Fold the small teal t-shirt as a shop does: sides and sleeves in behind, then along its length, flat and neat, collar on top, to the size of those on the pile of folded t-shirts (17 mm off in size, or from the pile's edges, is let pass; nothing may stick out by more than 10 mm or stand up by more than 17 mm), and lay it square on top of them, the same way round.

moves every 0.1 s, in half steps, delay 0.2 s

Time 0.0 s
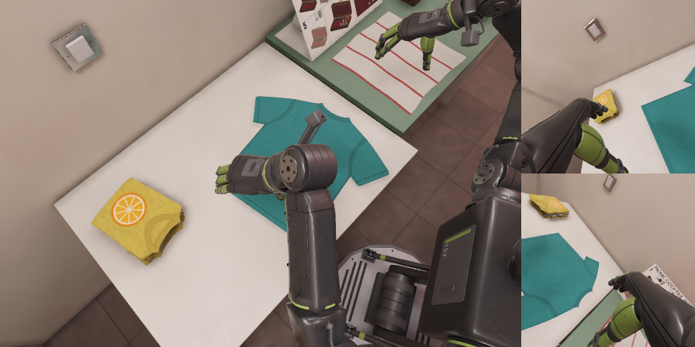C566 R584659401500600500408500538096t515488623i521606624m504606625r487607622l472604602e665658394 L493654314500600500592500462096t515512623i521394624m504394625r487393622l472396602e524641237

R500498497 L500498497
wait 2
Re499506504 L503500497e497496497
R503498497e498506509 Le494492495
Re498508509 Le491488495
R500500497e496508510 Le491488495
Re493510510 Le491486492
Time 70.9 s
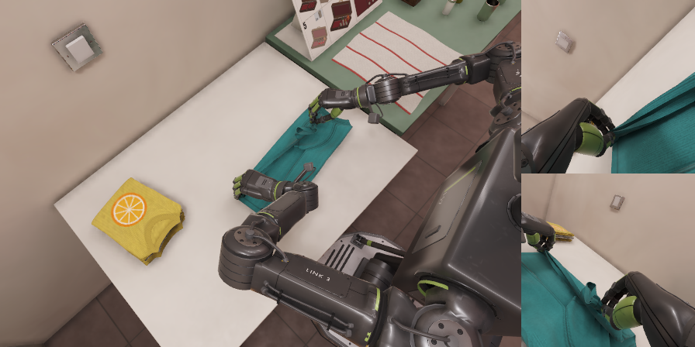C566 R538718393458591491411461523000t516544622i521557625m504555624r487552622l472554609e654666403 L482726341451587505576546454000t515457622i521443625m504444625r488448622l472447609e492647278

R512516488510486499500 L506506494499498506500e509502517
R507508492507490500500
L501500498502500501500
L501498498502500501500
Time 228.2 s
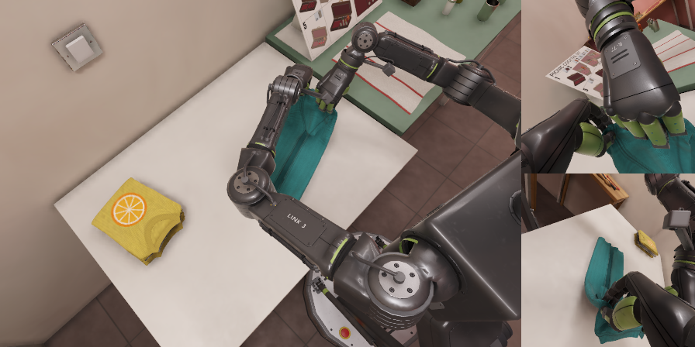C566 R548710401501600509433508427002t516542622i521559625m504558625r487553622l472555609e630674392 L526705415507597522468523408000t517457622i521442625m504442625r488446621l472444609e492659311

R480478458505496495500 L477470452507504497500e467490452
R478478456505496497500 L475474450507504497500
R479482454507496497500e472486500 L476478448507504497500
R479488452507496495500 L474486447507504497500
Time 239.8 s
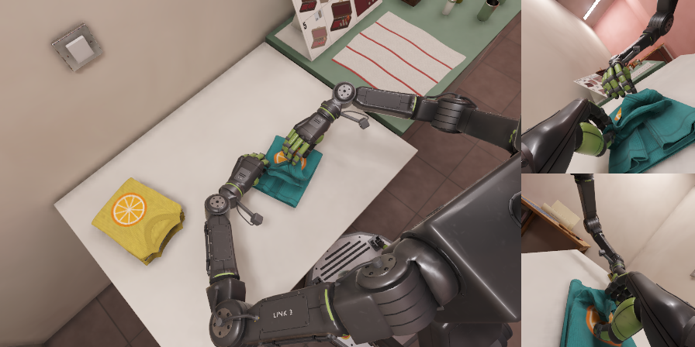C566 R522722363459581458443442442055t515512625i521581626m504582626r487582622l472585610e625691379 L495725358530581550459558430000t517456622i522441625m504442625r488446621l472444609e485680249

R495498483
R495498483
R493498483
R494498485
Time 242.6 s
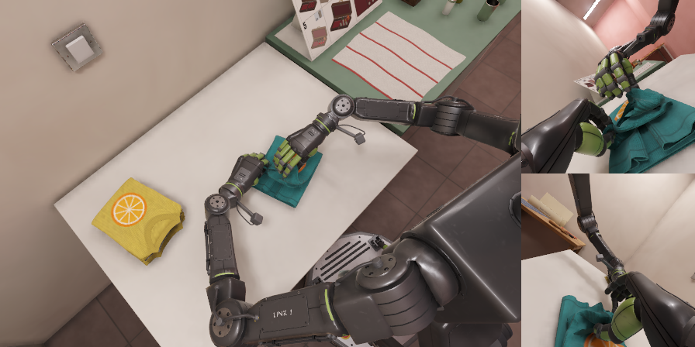C566 R516716351457582462438443445055t515512625i521581626m504582626r487582622l472585610e624690379 L495726358530581550459558430000t517456622i522441625m504442625r488446621l472444609e485680249

R494498471505494493500
R491502466505494493500
R491504464507494495500
R491504464507494495500
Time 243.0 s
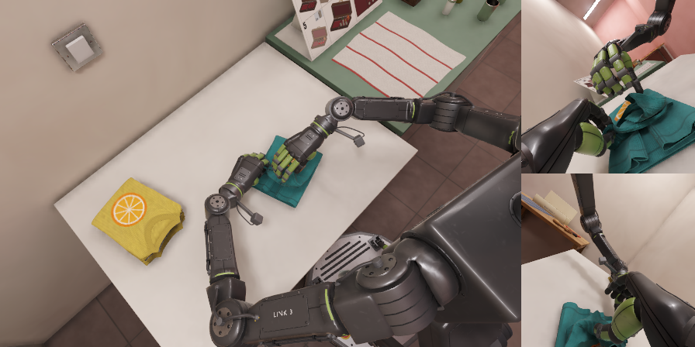C566 R515715346463586464438448441055t515512625i521581626m504582626r487582622l472585610e621688380 L495726358530581550459558430000t517456622i522441625m504442625r488446621l472444609e485680249

R491504466505496495500
R492506470505496495500
R492510472507496495500
R492510474507498495500
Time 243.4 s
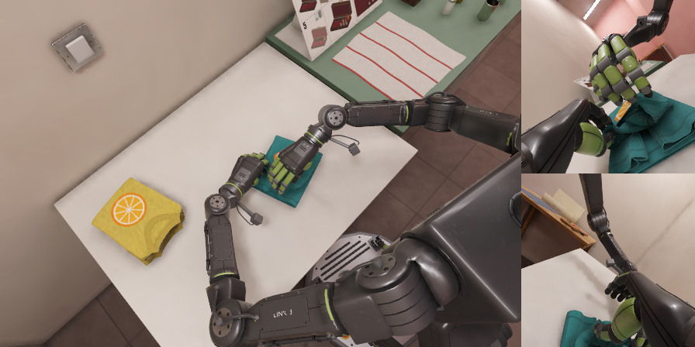C566 R513716339467588467438453437055t515512625i521581626m504582626r487582622l472585610e617687379 L495726358530581550459558430000t517456622i522441625m504442625r488446621l472444609e485680249

R492512474505498495500
R493512477505498495500
R495512481505498497500
R497510483503498496500
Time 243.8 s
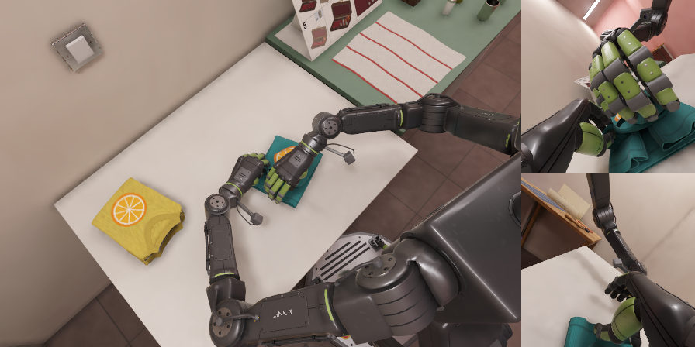C566 R511719334472591470438459434055t515512625i521581626m504582626r487582622l472585610e612686377 L495726358530581550459558430000t517456622i522441625m504442625r488446621l472444609e485680249

R498510486502498498500
R500504490
R501500496502500500500
R502498500
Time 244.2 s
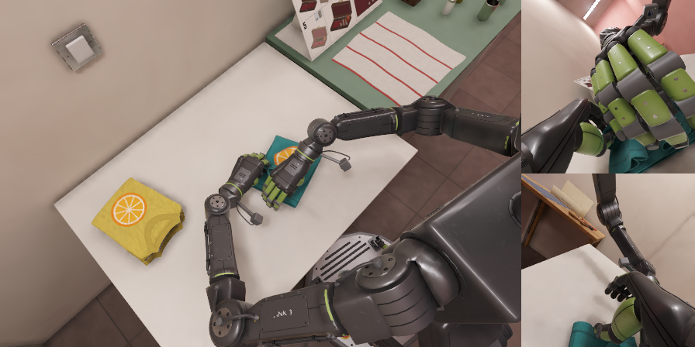C566 R509722329475593472438462431055t515512625i521581626m504582626r487582622l472585610e609686375 L495726358530581550459558430000t517456622i522441625m504442625r488446621l472444609e485680249

hold
hold
hold
hold
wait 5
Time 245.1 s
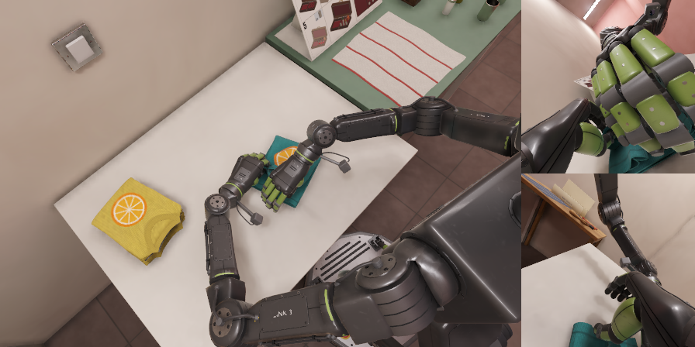C566 R509722330475593473438463431055t515512625i521581626m504582626r487582622l472585610e609686375 L495726358530581550459558430000t517456622i522441625m504442625r488446621l472444609e485680249

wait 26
R509496495500502500500
R517494493500506498500l501499500
R522492489500508498500
R524490488500508500500t500502500i500499500m500499500r500499500e518494515
R526492486502508500500t500501500l500499500e520494517
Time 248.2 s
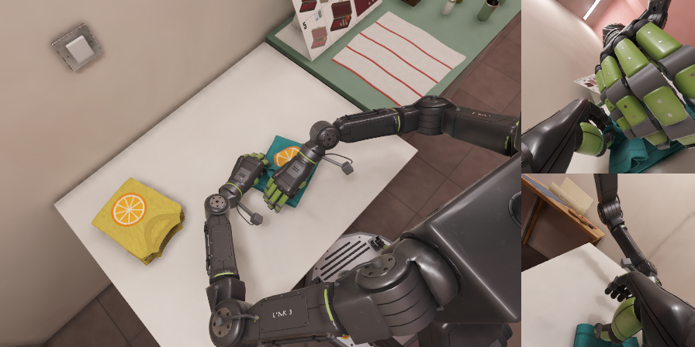C566 R512722328475593474435463434055t515512625i521581626m504582626r487582622l473584610e611686377 L495726358530581550459558430000t517456622i522441625m504442625r488446621l472444609e485680249

R526490488502508498500l500499500
R528490486500510498500t500505499i500497499m500498499
R530490486500510498500t500501500i500499500m500499500r500499500l500499500
R530492486502510498500t500505500i500497500m500497500
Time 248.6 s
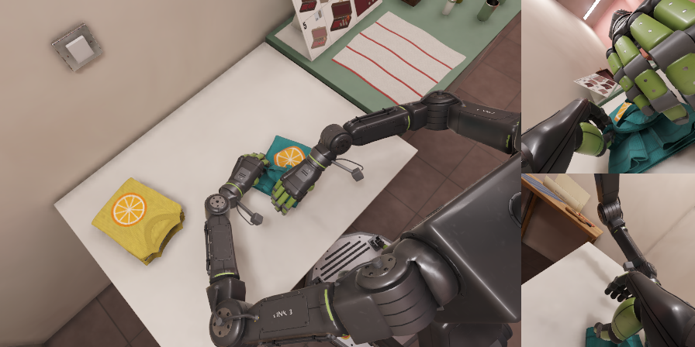C566 R516720326474593476431464437053t515513625i521581626m504581626r487581622l473583610e615685380 L495726358530581550459558430000t517456622i522441625m504442625r488446621l472444609e485681249

R528490488502512498500t500501500i500499500m501500500r500498500l500498500
R530490490503520496500t501500500i500499500m500499500
R531490495503526494500t500501500i500499500m500499500r500498500l500498500
R532488501501530494500t500499500
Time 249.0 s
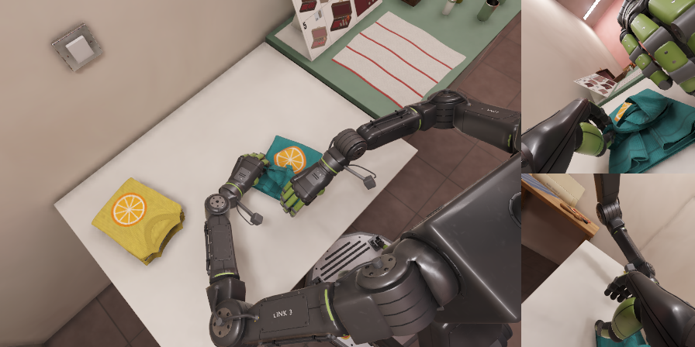C566 R522718324473594480425466444047t515517624i521578625m504579625r487580622l473582610e620686381 L495726358530581550459558430000t517456622i522441625m504442625r488446621l472444609e485681249

R533488507501532494500t500501500r500498500l500498500
R534490513503532494500m500499500
R535490520503530494500r500498500
R535490526503528494500t500505500i500497500m500498500
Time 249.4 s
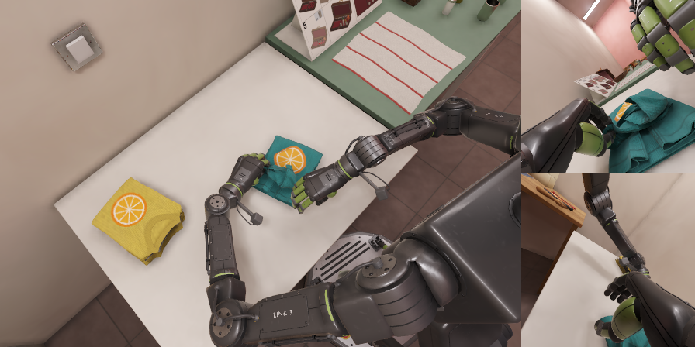C566 R530716325473596488411471465046t515517624i521577625m504578625r487578622l473579610e629693378 L495726358530581550459558430000t517456622i522441625m504442625r488446621l472444609e485681249

R534490528503528494500t499500500i500499500m500499500l500499500
R532492529503526494500t500506499i500496499m500498499r500499500
R530492529501524494500t500501500i500499500m500499500r500499500l500498500
R528492529501522494500t500499500m500499500
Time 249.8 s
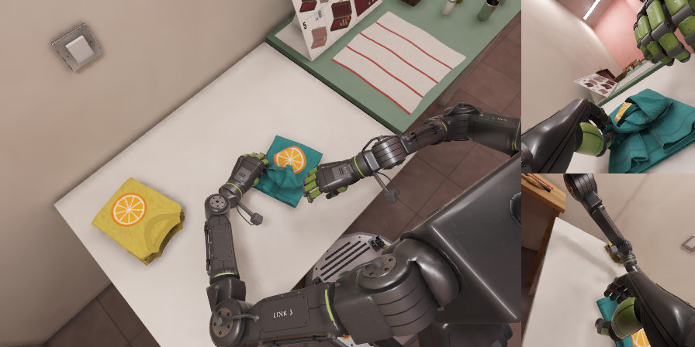C566 R536714331475597494405474482042t515519624i521575625m504576625r487577622l473579610e634695377 L495726358530581550459558430000t517456622i522441625m504442625r488446621l472444609e485681250

R526492526503520496500t500499500m500501500r500499500
R523494524503518496500t500499500m500499500
R519494521501514496500
R510496512500508498500
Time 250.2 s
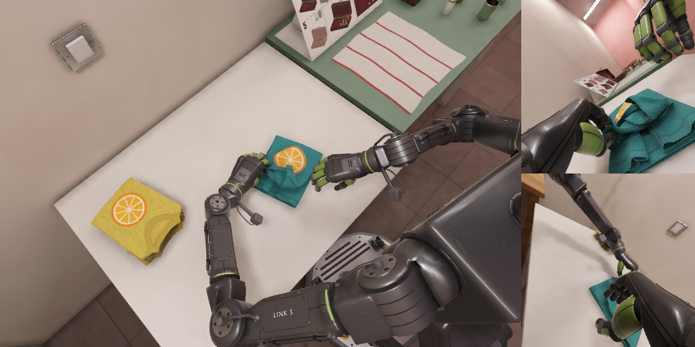C566 R542713338478598500402478499040t515520624i521574625m504576625r487575622l473577610e639696376 L495726358530581550459558430000t517456622i522441625m504442625r488446621l472444609e485681250

R506498503
hold
hold
R502498500
L504496501t500495498i499506498m500502499r500498500l500498500
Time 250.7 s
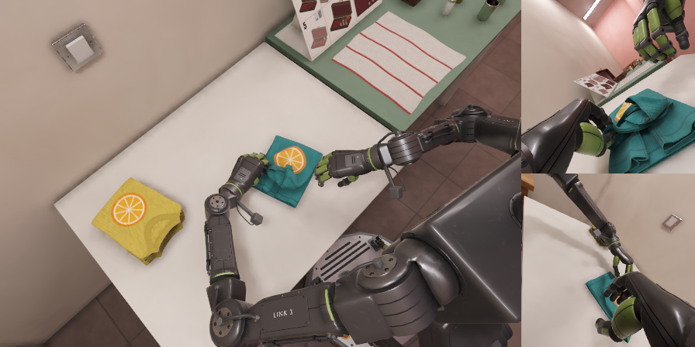C566 R544713339479598500402479503040t515520624i521574625m504574625r487575622l473577610e640697376 L495726358530581550459558430000t517456622i522441625m504442625r488446621l472444609e485681250

L504494501t499505501i499500499m500497500r500493500l500493500
L500494498t498514502i500495500m500493500r500491500l499490500
L497492495502500500500t498516503i500493501m500493501r500490500l499490500
L495492491t499513502m500494501l500493500
L494490489502500498500t500506501m500498500r500496500
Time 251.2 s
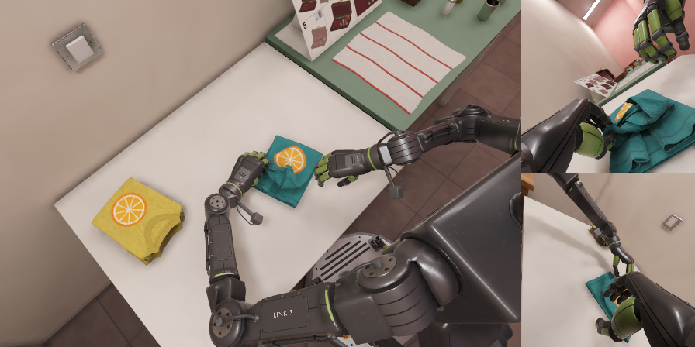C566 R544713340479598500402479503040t515520624i521574625m504574625r487575622l473577610e640696376 L494725358530581551459559430015t515467624i521437625m504437625r488438621l472435609e485680249

L492488487502500498500i500499500m500499500
L489488482504500499500
L487486482t500501500i500499500m500499500r500499500l500499500
L485486479500498500500
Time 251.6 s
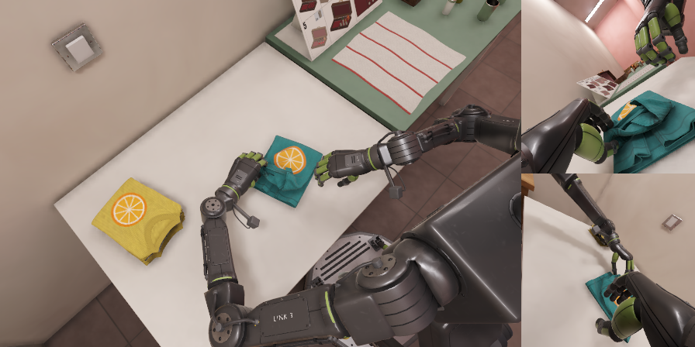C566 R544713340479598500402479503040t515520624i521574625m504574625r487575622l473577610e640696376 L493723356530580552460560431024t515473625i521434626m504434625r488434621l472432609e485680247

L485484477496498501500t500501500i500499500m500498500r500498500l500498500
L483482477493496503500t500501500
L483482477493496503500t500502500i500498500e487466480
L484484475493496505500m500499500r500499500
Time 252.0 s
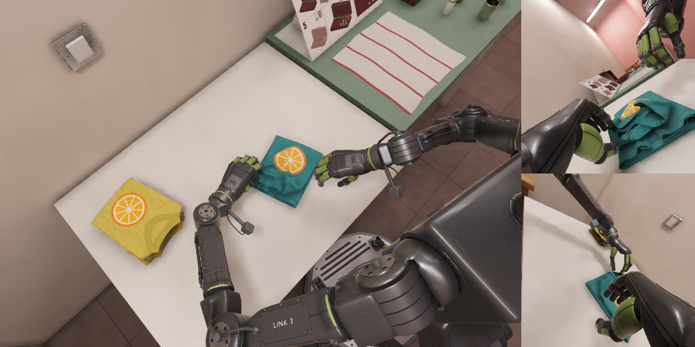C566 R544713340479598500402479503040t515520624i521574625m504574625r487575622l473577610e640696376 L489720351529581551460559430025t515473625i521433626m504433625r488432621l472430609e484677243

L486484476493496505500m500499500r500499500l501499500
L485484477491496505500
L485486479493496503500t500501500m500499500r500499500l500499500
L489488482495498503500l500499500
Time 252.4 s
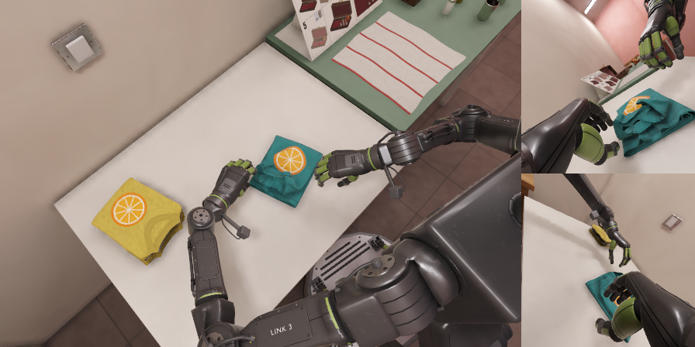C566 R544713340479598500402479503040t515520624i521574625m504574625r487575622l473577610e640696376 L485717346525584548461554426029t515475624i521431626m504432625r488431621l472429609e482670239

L493490483496498501500
L496492489
hold
L502498500500500502500
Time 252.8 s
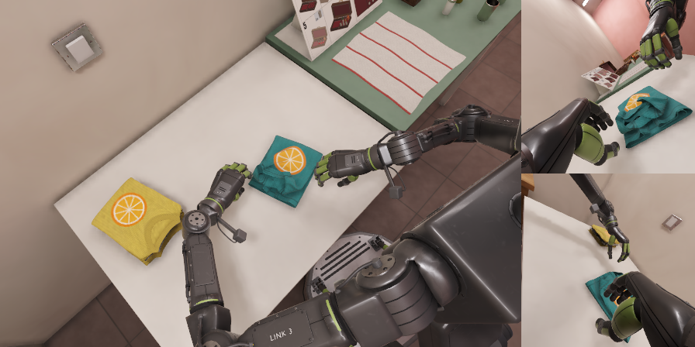C566 R544713340479598500402479503040t515520624i521574625m504574625r487575622l473577610e640696376 L481715342523586545462551423030t515476624i521431626m504431625r488430621l473428609e481665235

hold
hold
hold
R506498503 L514494500496496499500t500501500i500499500m500499500r500499500l500499500
R507498507500502500500 L528490502494492501500t500502500i500498500m500498500r500498500l500498500
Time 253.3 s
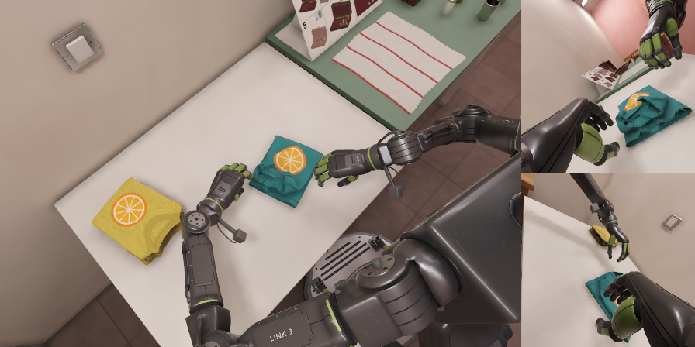C566 R544713340479598500402479503040t515520624i521574625m504574625r487575622l473577610e640696376 L481715342522586545461550423030t515476624i521431626m504431625r488430621l473428609e481665235

R509496509 L536488504491490503500
R510496512500504500500 L538488506489488504500t500502500i500498500m500498500r500498500l500498500
R510498514 L540488506489488504500
R510498514502504500500 L542488506490486502500t500502500i500498500m500498500r500498500l500498500
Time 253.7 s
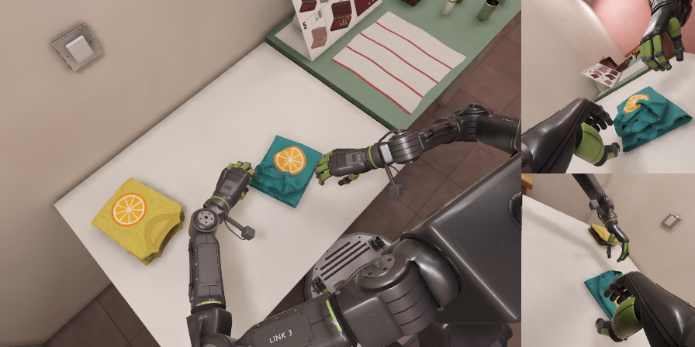C566 R544713341480598501402480504040t515520624i521574625m504574625r487575622l473577610e641696376 L486714342520588542465547419033t515477624i521430626m504429625r488429621l473427609e481662234

R512498514 L542490506490486502500
R512496514500504502500 L540490506489486504500t501500500m500500499r500501500l500500499
R512496514 L537492508487486504500t501502500i500498500m500498500r500498500l500498500
R512498514500504500500 L537494508488486502500
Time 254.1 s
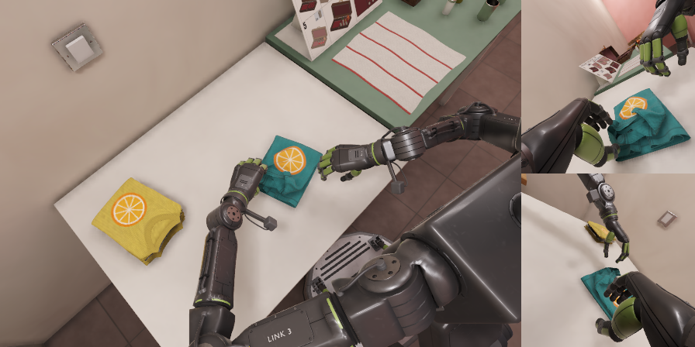C566 R546713344480598502402480506040t515520624i521574625m504574625r487575622l473577610e644695377 L494713344513592536473539412036t514479624i521428626m504427626r488427622l473425609e479656234

R510498514 L537496510488486502500t500503500i500497499m500497500r500497500l500497500e495506517
R512498516500504500500 L537494512487484504500
R513496518500506500500 L538494514485480504500t500502500i500498500m500498500r500498500l500498500
R515496519500506500500 L536498516485478504500
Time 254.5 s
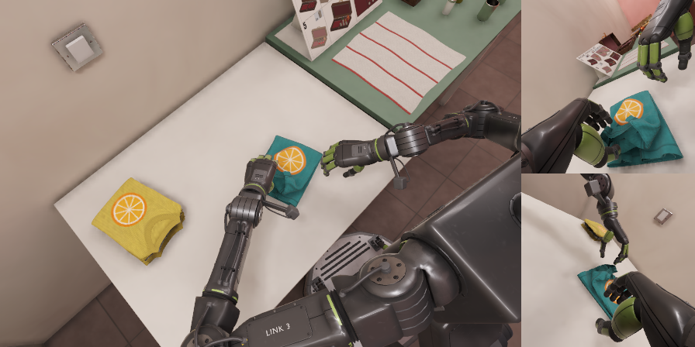C566 R548712348479598502403479509040t515520624i521574625m504574625r487575622l473577610e648694378 L502712345507596528482528406041t515481624i521425625m504425625r488425622l472423609e477656239

R515496519500504500500 L534502517485480504500
R513498518500504500500 L534510517486480502500t500501500
R511496518500504500500 L531516519486482502500
R513496518500504500500 L524520516486482500500
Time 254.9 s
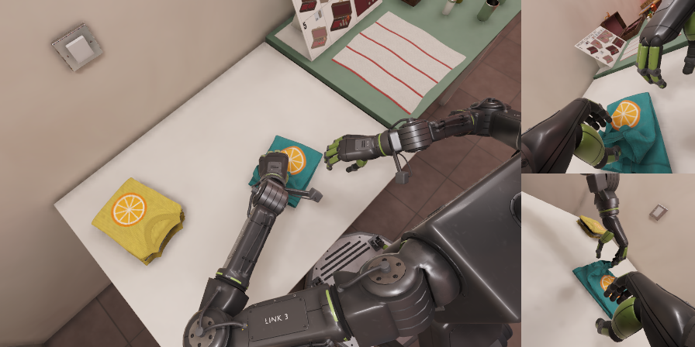C566 R551712352480598503403479512040t515520624i521574625m504574625r487575622l473577610e651693379 L509712348502598519495519402044t515482624i521424626m504424625r487423622l472421609e477663245

R514496516500504500500 L517522511488484500500
R512498514500504500500 L511522506492490501500
R510498514502504500500 L506520501
R510498514502504500500 L502520498
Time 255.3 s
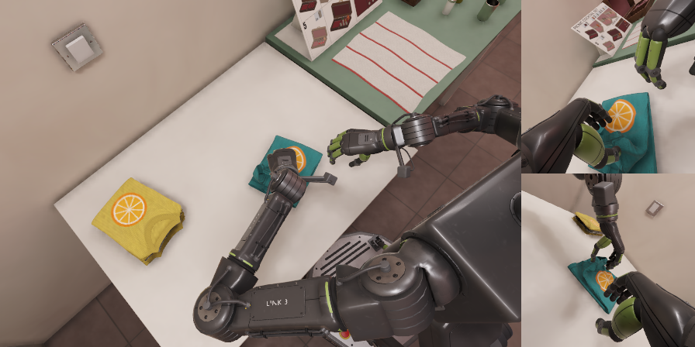C566 R553712356480598503403480516040t515520624i521574625m504574625r487575622l473577610e655691379 L514717351500600509508509401044t515483624i521424626m504424625r487423622l472421609e479671256

R508496511500504500500 L502520498
R509496509 L502518500
R507498509500502500500 L502514500
L502508498
